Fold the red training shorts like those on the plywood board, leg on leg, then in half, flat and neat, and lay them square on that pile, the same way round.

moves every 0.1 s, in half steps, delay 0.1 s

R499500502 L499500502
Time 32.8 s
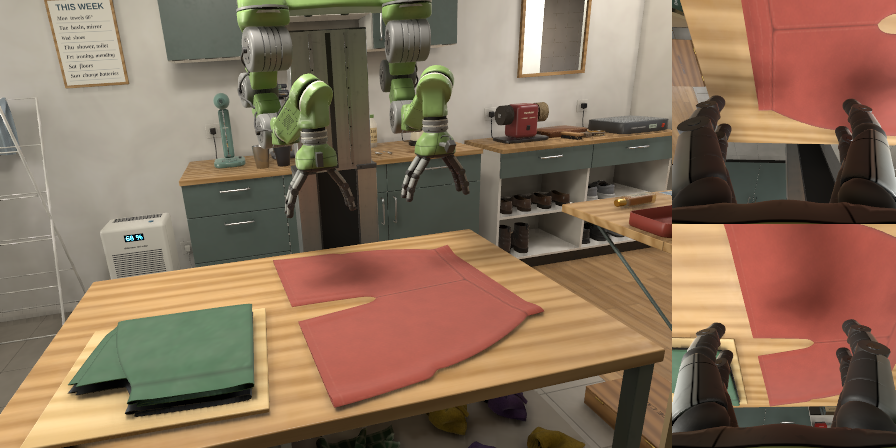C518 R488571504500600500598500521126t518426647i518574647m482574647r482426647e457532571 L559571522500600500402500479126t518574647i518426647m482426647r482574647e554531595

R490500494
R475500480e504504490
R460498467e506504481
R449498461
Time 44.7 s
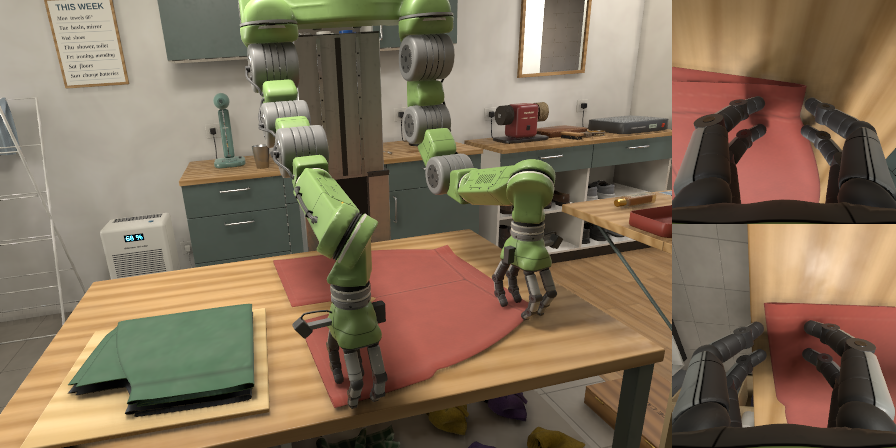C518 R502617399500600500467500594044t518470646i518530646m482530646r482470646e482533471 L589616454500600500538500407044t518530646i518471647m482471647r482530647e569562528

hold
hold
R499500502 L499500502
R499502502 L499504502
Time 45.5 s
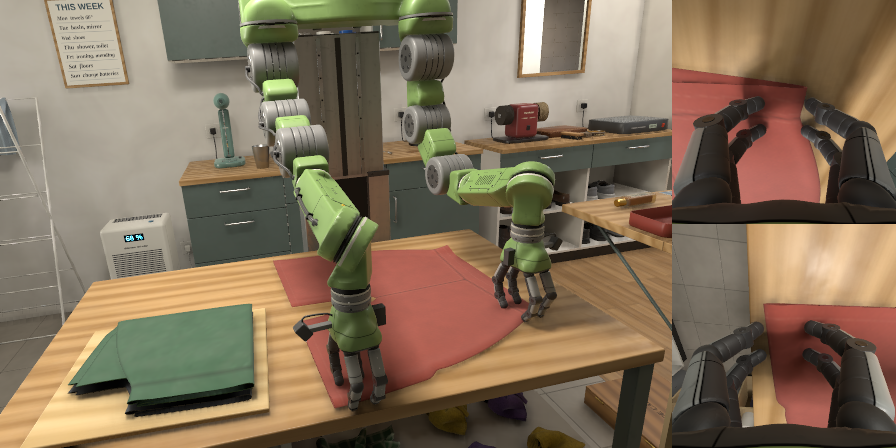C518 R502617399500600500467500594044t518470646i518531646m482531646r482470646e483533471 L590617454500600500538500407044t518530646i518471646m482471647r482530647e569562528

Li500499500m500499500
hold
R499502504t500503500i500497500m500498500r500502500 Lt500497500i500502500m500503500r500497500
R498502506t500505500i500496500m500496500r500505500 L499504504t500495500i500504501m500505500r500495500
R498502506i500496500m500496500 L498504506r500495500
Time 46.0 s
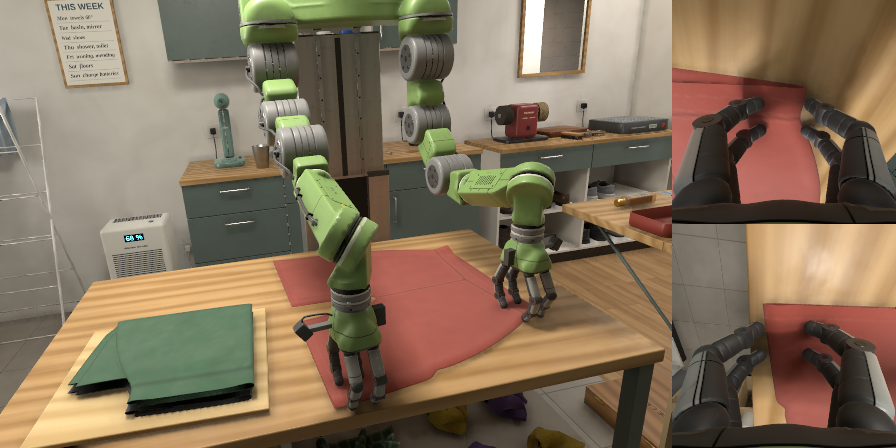C518 R502617399500600500467500594042t518472646i518530646m482530646r482470646e483533471 L589617454500600500538500407042t518529646i518471646m482471647r482528647e569562528

R498502509t500505500i500496500m500496500r500505500 L498504506t500495500i500504501m500505500r500495500
R498502509t500505500i500496500m500496500r500505500 L498504506t500495500i500505500m500505500r500495500
R498502509t500505500i500496500m500496500 L499504507t500495500i500505500m500505500r500494500
Rt500505500i500496500m500496500r500504500 L498504509t500495500i500505500m500505500r500494500
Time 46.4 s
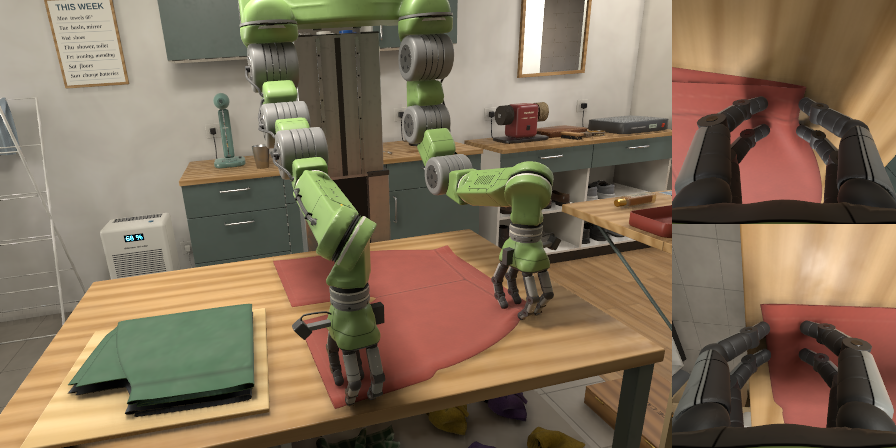C518 R501617400500600500467500594031t518478646i518525646m482525646r482476646e482534472 L589617455500600500538500407032t518523647i518475646m482476647r482523647e569563529

R499502507t500505500i500496500r500504500 L498504509t500495500i500505500m500505500r500494500
R498502509t500505500m500496500r500504500 L499504507t500495500i500505500m500505500r500494500
R498502509t500505500i500496501m500496501r500505500 L499504507t500495500i500504500m500505500r500494499
R498502509t500505500m500497501r500505500 L499504507t500495500i500504500m500505500r500494499
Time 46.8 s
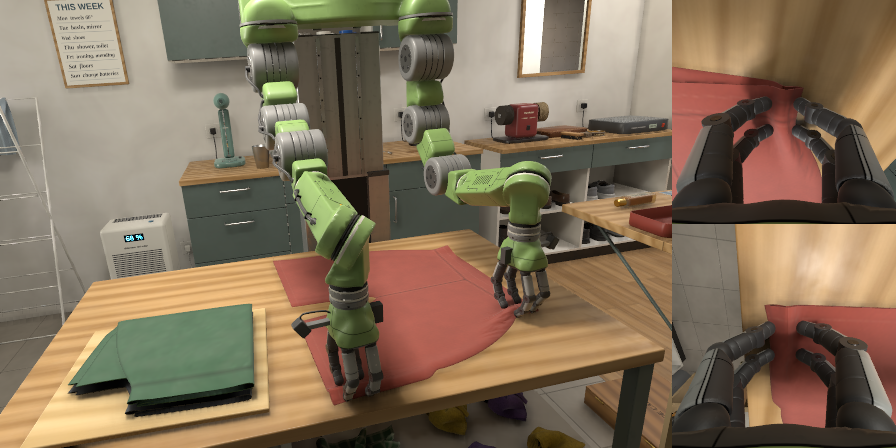C518 R501617402500600500467500594021t518484647i518521646m482521646r482480646e482535474 L589617456500600500538500407022t518517647i518479646m482480647r482517647e569563530

R498502509t500505500i500496501m500496501r500505500 L499504507t500495500i500504501m500506500r500494500
R498502509t500505500i500495500m500496500r500505500 L498504509t500495500i500504501m500506500r500494500
R498502509t500505500i500495500m500495500r500505500 L498504509t500495500i500504500m500506500r500494500
R498502509t500505500i500495500m500495500r500505500 L498504509t500494500i500505500m500506499r500493499
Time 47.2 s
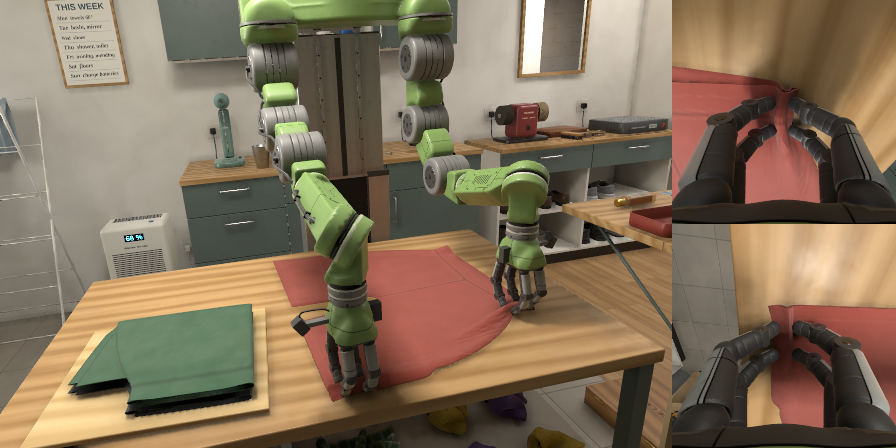C518 R501617403500600500467500594010t518490647i518516646m482517646r482486647e481536475 L588617457500600500538500407013t518512647i518483647m482485647r482513647e568563531

R496502507t500505500i500495500m500496500r500505500 Lt500494499i500505500m500507499r500493499
R496502507t500505500i500495500m500495500r500506500 L499506507t500494499i500505500m500507499r500494499
Rt500506500i500495500m500495500r500506500 L499506507t500498499i500506500r500494500
Rt500506499i500494500m500495500r500507499 Li500501499m500507499r500493499
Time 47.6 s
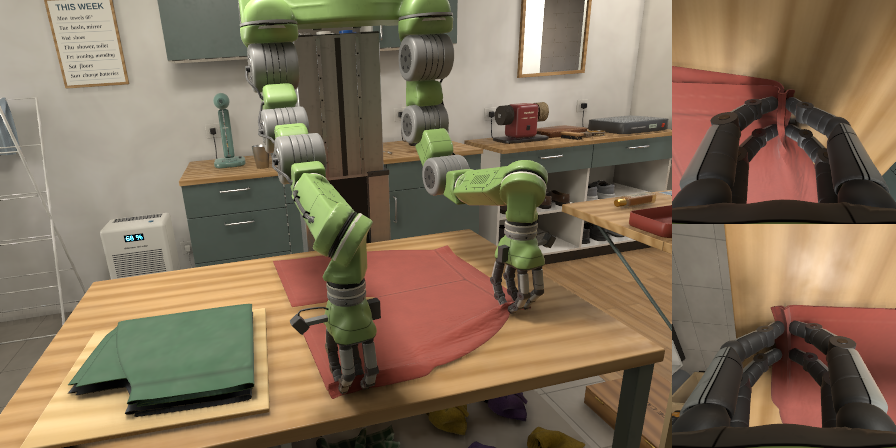C518 R500617404500600500467500594003t518494647i518513647m482513647r482490647e481537477 L588617458500600500538500407006t518508647i518486647m482489647r482509647e568564532

Rt500504499m500494500r500508499 L499506504m500507499r500497499
Rt500502499i500498499m500493500r500508499 Lt500494497i500508497m500508496r500491495
Rm500492499r500508499 Lt500485493i500521491m500520489r500478488
Rt500509496i500488495m500489495r500511495 Lt500477488i500532484m500531481r500467480
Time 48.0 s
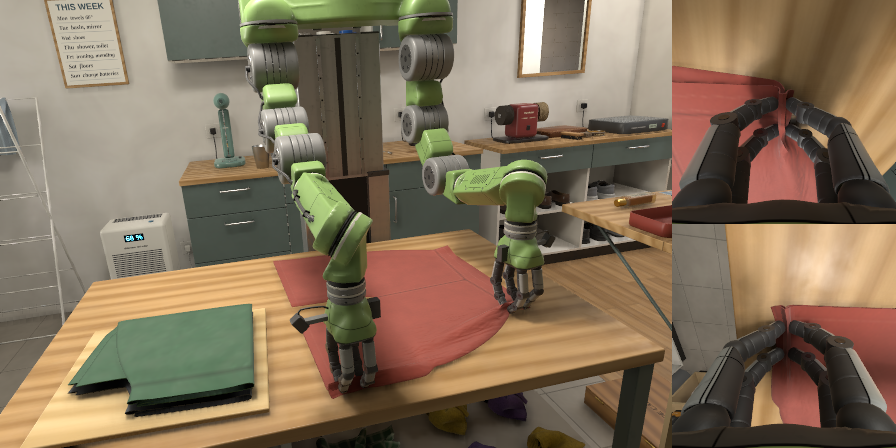C518 R500617404500600500467500594002t518495648i518513648m482511649r482492649e481537477 L588617458500600500538500407006t518509647i518487646m482490647r482508648e568564532

Rt500518491i500475489m500477488r500523487 Lt501476486i500534481m500534479r500464477
Rt500525485i500465480m500466479r500534477
Rt500527484i500463478m500464477r500535476
R499502504500500500500 L500504503
R499490504498500499500 L500498503
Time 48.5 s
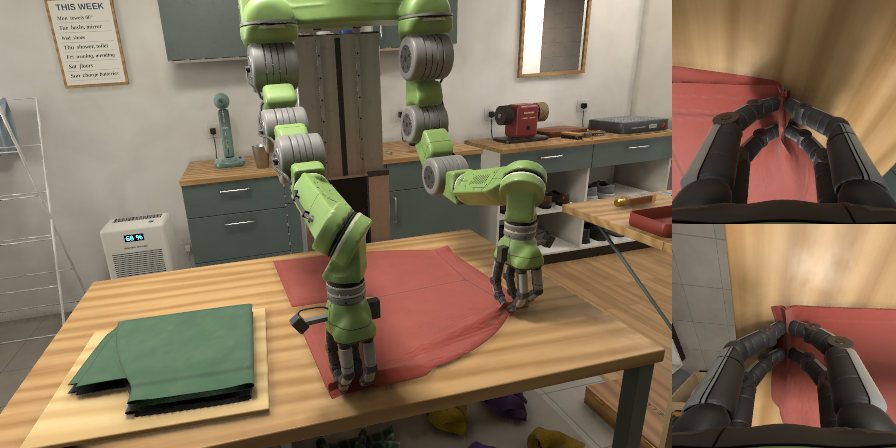C518 R500617404500600500467500594000t518496648i518512647m482511648r482494648e481537477 L588617458500600500538500407001t518506646i518489646m482491646r482507647e568564532

R499476504496500499500 L500492503497502500500
R498466506494500500500 L499486504496502499500
R498460509493500499500 L498482506496500499500
R498456511491502498500 L498482506496500499500
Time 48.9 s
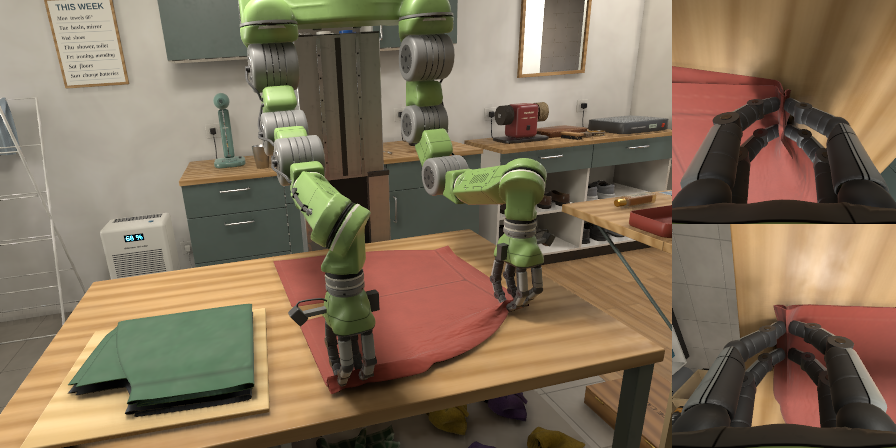C518 R500613404501600497467503594000t518496648i518512647m482510648r482494648e480539480 L588616458500600499537499407001t518506646i518489646m482491646r482507647e568564533

R497454513491502498500 L498482506496502499500
R497452513493500499500 L498480506496502499500
R495450514493500499500 L498478506496500499500
R494448519491502498500 L496480507496500499500
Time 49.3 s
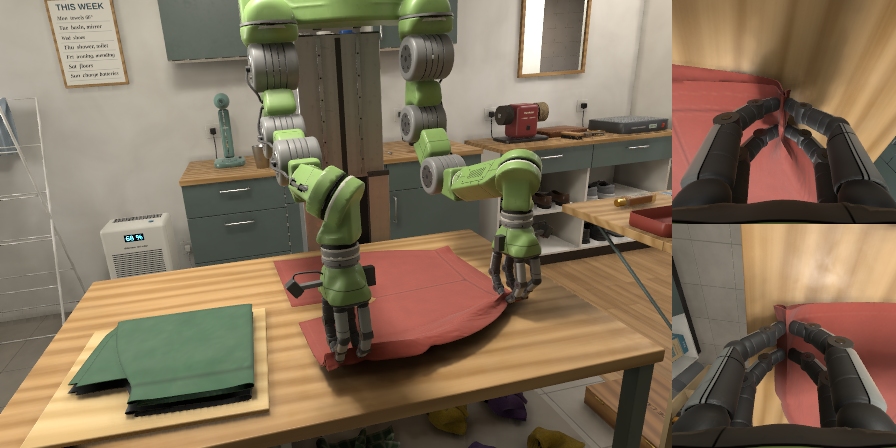C518 R500603406502600491467509594000t518496648i518512647m482510648r482494648e478540487 L587612459501600495536495407001t518506646i518489646m482491646r482507647e567564535

R493446523489502498500 L496476507493502499500
R493446526489500498500 L496478510493502499500
R493446529490500496500 L496476510494500498500
R492446530490502496500e491494537 L495476512494500498500e499500504
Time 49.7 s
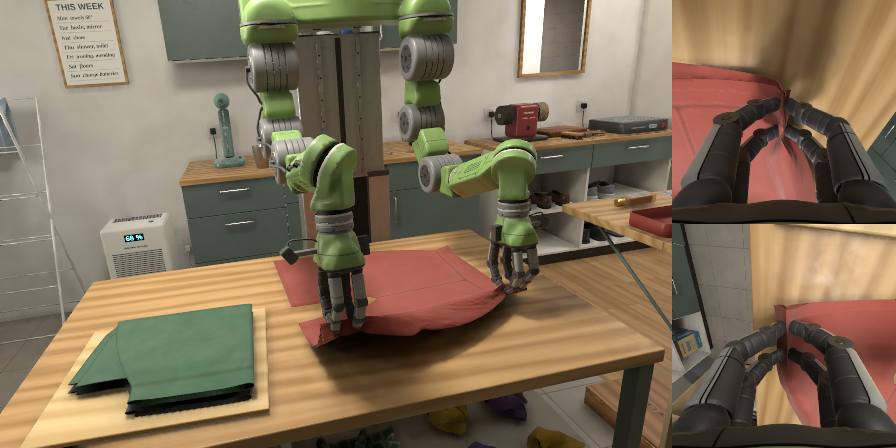C518 R498592410504598483468517593000t518496648i518512647m482510648r482494648e476541495 L586607460502600491536491407001t518506646i518489646m482491646r482507647e566564539

R489446533490502499500e494494522 L494478510494502498500e495500514
R490448536490500499500e490496542 L494478513493502499500e498500509
R490450539489500498500 L494478513493502499500
R489452543490502496500 L495478514
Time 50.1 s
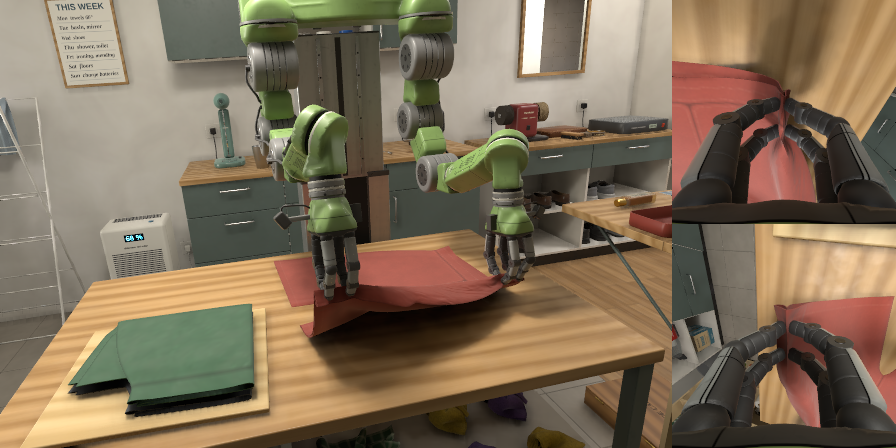C518 R497580417505597475469525592000t518496648i518512647m482510647r482494648e474541504 L585602462503599486535486407001t518506646i518489646m482491646r482507647e565564542

R487454545490502496500 L495478514494500498500
R487458542489500498500 L495480514493502499500
R489462543489500498500t500526484e488514540 L494482513493502499500
R489466543491502498500e491524535 L494482513e497496516
